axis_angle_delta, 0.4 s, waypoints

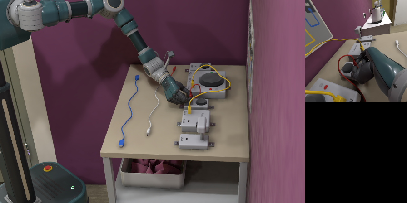R 450 -652 842, 48 -67 -56, -78 -62 8, 1, tips 20 34 107, 19 56 107, 7 45 63, -11 43 56, -22 42 51. Base. Camera -859 -1865 1981, 56 63 -54, 72 -70 -6

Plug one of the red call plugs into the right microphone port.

position: -0.1 0.2 -1.2; rotation: -0.51 0.86 -0.01 1.9; gripper: 0.0; thumb: 0.1 2.1 -1.3; index: 0.5 -1.9 -1.6; middle: 0.0 0.0 0.0; ring: 0.0 0.0 0.1; little: 0.1 -0.1 0.1
base: 0.0 0.0 0.0
